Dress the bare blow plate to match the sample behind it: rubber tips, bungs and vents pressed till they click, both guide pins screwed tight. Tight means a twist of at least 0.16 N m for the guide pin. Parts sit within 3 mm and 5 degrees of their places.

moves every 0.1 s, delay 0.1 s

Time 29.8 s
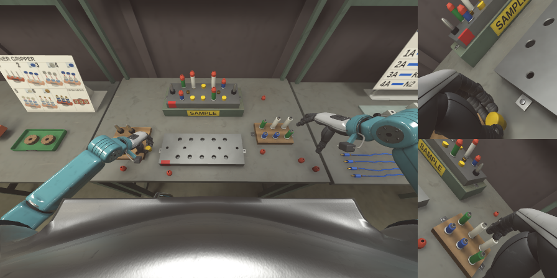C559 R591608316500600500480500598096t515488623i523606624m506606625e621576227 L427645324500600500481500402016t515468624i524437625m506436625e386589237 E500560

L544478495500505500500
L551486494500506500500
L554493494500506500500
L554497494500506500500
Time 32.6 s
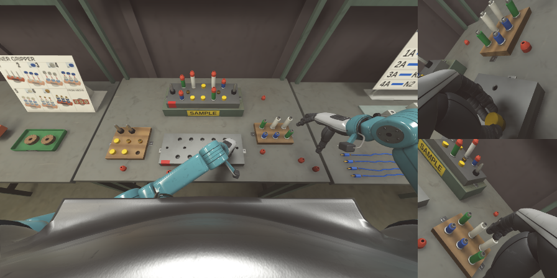C559 R591608316500600500480500598096t515488623i523606624m506606625e621576227 L519643313500600501449501414015t514468623i523438625m505437625e444607256 E500560

L499514500
L498515500
L498514500t505468486m500515494
L498508500
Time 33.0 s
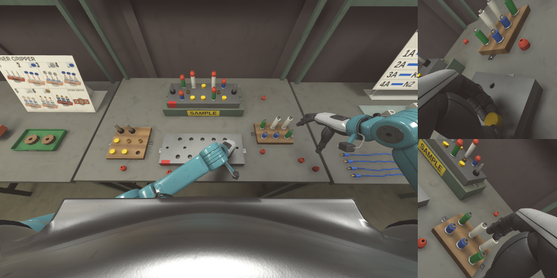C559 R591608316500600500480500598096t515488623i523606624m506606625e621577227 L519646313500600502449502414015t514469624i523439624m505438624e444607256 E500560

L498504500
L499502500
L499500500
hold
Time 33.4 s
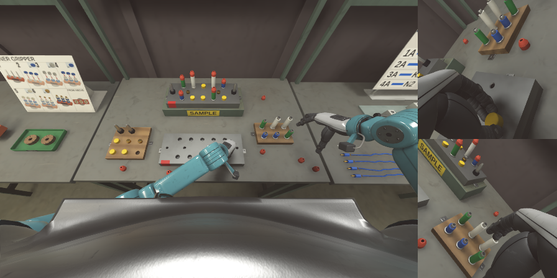C559 R591608316500600500480500598096t515488623i523606624m506606625e621576227 L519645312500600501449501414015t514468624i523439624m505438625e443607255 E500560

L499500500
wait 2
L499501500t502483495i499508498m500508497
Lt500501500i500501500m500501500
Li500499500m500499500
L499500500500499500500t500501500i500499500m500499500
L499492500t500501500i500498500m500498500
L496483500t500502500i499498500m500497500
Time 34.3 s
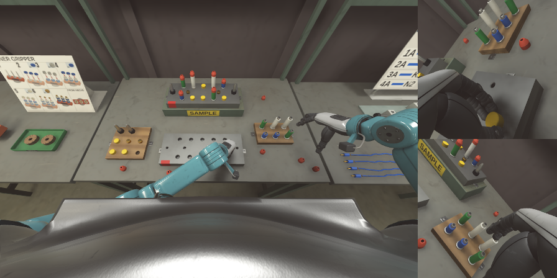C559 R591608316500600500480500598096t515488623i523606624m506606625e621576227 L519645312500600501450501414020t515470624i524435625m505435625e443607255 E500560

L479482502500498500500t500509500i499491500m500491500
L460488503500495500500t500512500i500489500m501490500
L449494503500493500500i501492500e462501492
L446498503500493500500t501505500
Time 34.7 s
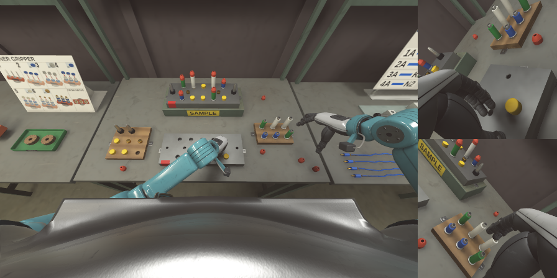C559 R591608316500600500480500598096t515488623i523606624m506606625e621576227 L507639313500600501454501411039t514480624i523426625m505426625e438607254 E500560

L445500504500493500500i500499500
L445501504500493500500
L445502503499493500500
L444503503499493501500
